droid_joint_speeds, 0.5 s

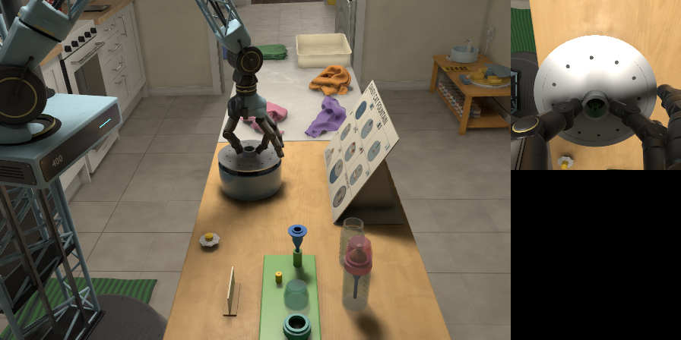R joints -43 38 -2 116 2 26 28, 493 381 138, -1 -1 -100, 98 20 -1, 35, tips 0 -31 175, 30 95 176, 0 28 178, -30 95 176. Torso joints 587. Base. Camera 877 -820 804, -25 82 -51, 96 27 -5

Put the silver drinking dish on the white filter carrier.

[0.00, 0.05, 0.00, 0.00, 0.00, -0.05, 0.00, 0.99, 0.000, 0.000, 0.000, 0.000, 0.000, 0.000, 0.000, 0.000, 0.000, 0.000, 0.000, 0.000, 0.000, 0.000, 0.000, 0.000]
